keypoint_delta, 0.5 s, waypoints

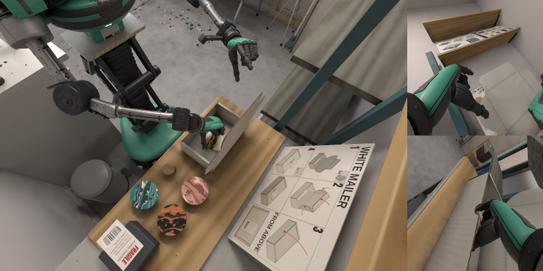R 68 688 322, 28 92 -28, 71 0 70, 69, tips 14 -11 123, 15 104 124, 6 43 70, -10 41 60, -22 40 54. L 145 453 443, 23 44 -87, -12 90 42, 72, tips 15 12 123, 15 -105 124, 6 -44 74, -10 -40 66, -21 -39 60. Base. Camera 715, 3 90 43, 100 -4 0

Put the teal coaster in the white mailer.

R499490500497501496504500503t501499499i500502499m500501505r500499505l501499505 L500500500500496498499504502t500500500i500500501m500500500r500500501l500500500 B500500500
